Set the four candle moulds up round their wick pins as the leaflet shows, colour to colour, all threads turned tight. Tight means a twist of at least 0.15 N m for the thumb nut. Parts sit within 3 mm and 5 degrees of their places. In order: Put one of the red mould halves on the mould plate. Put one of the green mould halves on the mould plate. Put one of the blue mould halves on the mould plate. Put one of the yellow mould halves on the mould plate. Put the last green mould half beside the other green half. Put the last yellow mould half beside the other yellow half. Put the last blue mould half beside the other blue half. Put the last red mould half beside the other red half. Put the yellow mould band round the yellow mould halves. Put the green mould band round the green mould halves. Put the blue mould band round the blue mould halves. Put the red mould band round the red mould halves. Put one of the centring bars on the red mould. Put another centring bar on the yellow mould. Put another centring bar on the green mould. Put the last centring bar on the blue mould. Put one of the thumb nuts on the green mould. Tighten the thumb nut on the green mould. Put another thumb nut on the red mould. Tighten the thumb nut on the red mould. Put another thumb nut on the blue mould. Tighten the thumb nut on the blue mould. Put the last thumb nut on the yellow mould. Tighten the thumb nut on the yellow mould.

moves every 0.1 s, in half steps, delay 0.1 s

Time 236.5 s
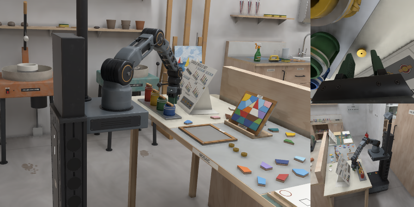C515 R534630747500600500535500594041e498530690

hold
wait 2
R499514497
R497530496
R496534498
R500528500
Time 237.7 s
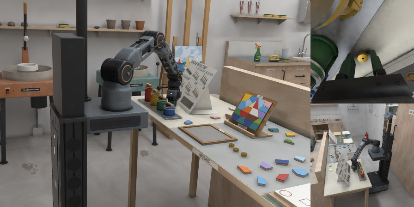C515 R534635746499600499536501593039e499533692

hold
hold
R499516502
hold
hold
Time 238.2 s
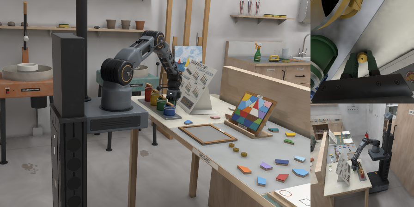C515 R534635746500600500535500593024e499533691

R501502503
hold
hold
hold
R500500500
hold
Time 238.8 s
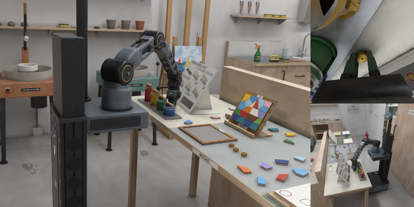C515 R534635747500600500536500593024e499532691

hold
hold
hold
R500500500500500500510
R500500500500500500506
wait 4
R500504500
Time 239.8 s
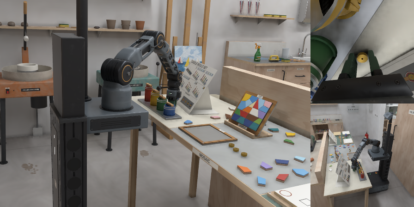C515 R534635747500600500536500593030e499532691

R498512499
R496514498500500500483
hold
hold
hold
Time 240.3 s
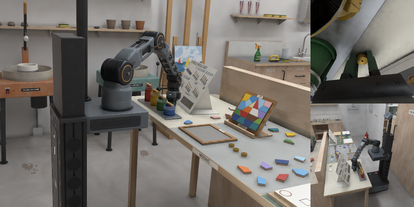C515 R534637747500600500536500593025e499533692

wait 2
R500486500
R500464500500496500500
R500436500500482500500
R497420496499466502500
R488412484500452500500
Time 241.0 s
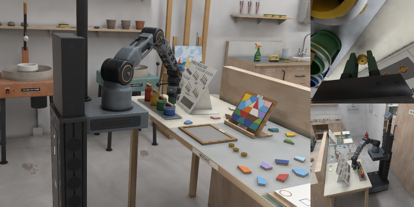C515 R533627747500600500526500597025e498528690

R476418469500446500500
R461438459499448502500
R451458456499450502500
R444472456500454500500
R442482460500460500500
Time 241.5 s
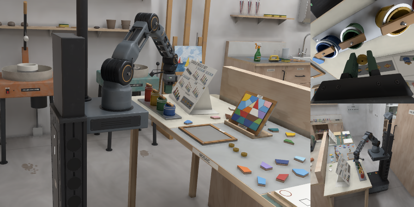C515 R525610738500600500482500598025e490511680

R455498469499470502500
R474510481499482502500
R489510492499492502500
hold
hold
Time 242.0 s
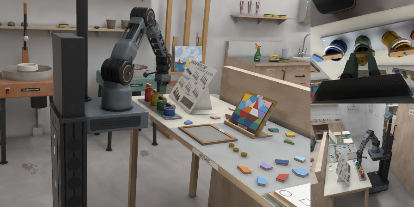C515 R515610731499600500459500591025e485505675

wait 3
R504502500501500498500
R508504502
R509506505501500498500
R509506505
R505508503501500498500
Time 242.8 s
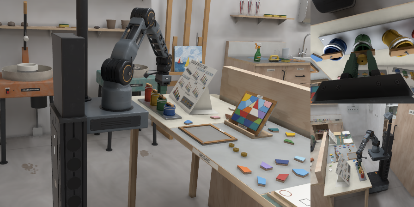C515 R516610732500600500459500591025e486505676

R502510501
R498512499
R498512499
R500508500
hold
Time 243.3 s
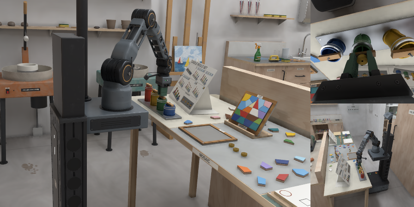C515 R517613732501600501459500591025e486507677

hold
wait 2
R500504500500516500500
R500504500500556500500
R500504500500588500500
R501504498500600500500
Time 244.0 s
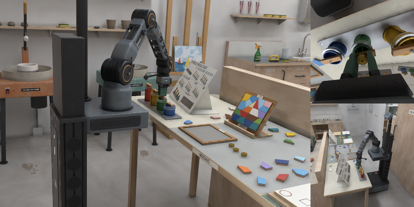C515 R517613732501600501477500597025e486507678

R501504498500602500500
R501504498500602500500
R501504498500602500500
R499502497500602500500
R500502496501602498500
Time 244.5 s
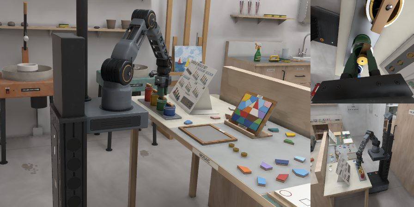C515 R517613733501600500566499575025e487507678

R500502496501604498500
R500502496500602500500
R498502495500602500500
R498502495500602500500
R498502495500602500500
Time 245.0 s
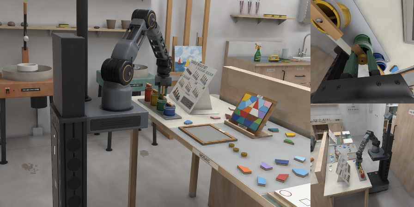C515 R518614733501600501599499488025e486507678

R497502496500604500500
R497502496499602502500
R496502495501600503500
R496502495502602501500
R496502495502602501500
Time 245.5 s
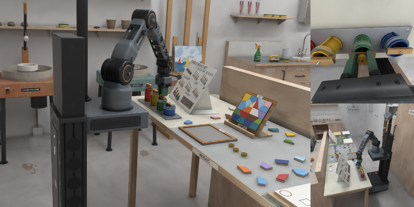C515 R518614732502600501547500412025e487507678

R495502497501604503500
R495502497501602503500
R496502498502602501500
R496502498500602500500
R496502500502602501500
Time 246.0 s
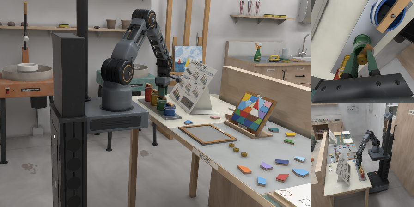C515 R518614732501600501454501411024e487507678

R496502500502602501500
R496502500500602500500
R497502501500602500500
R497502501500602500500
R497502501500570500510
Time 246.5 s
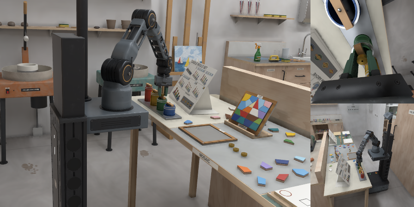C515 R518614732501600500401501487024e487507678

R497502501500488500500
R499502502500420500500
R499502502500396500500
R500500500500392500500
R501500498500392500500
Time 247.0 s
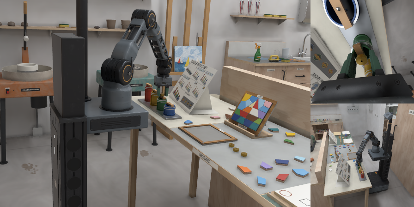C515 R517614732501600500403501478034e487507678

R500500500500394500500
R500500500500392500500
R500498500500392500500
R500498500500392500500
R500500500498392499500
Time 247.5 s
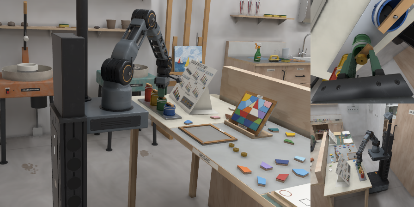C515 R517614732501600501469501405034e487507678

R500500500498392499500
R500500500499392502500
R501500498499392502500
R501500498500392500500
R500500500500394500500
